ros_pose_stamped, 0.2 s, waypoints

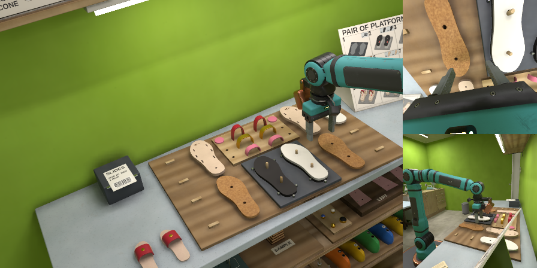R 599 -116 900, 0 1 -100, 36 93 0, 72. Camera 15 870 1746, 62 -53 -58, -71 -69 -13
pose: {position: {x: 0.5988, y: -0.1161, z: 0.8995}, orientation: {x: -0.181, y: -0.983, z: -0.002, w: 0.002}}
gripper: {position: 0.0723}

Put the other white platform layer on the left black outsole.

pose: {position: {x: 0.6262, y: -0.1939, z: 0.8929}, orientation: {x: -0.169, y: -0.986, z: 0.001, w: -0.001}}
